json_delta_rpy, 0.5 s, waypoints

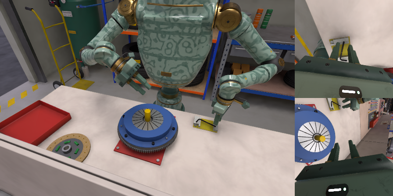R 408 -25 270, 2 79 -62, 0 62 79, 30. L 267 299 61, 0 0 -100, 93 -38 0, 26. Base. Camera 925 170 642, -75 -27 -60, -33 94 -1

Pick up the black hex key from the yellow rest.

{"right": {"position": {"x": 0.0, "y": -0.2, "z": 0.0}}, "left": {"position": {"x": -9.9, "y": -26.6, "z": -35.9}, "rotation": {"roll": -0.1, "pitch": -0.4, "yaw": 1.8}}, "base": {"forward": -0.1, "left": -0.1, "turn_left": 0.0}}
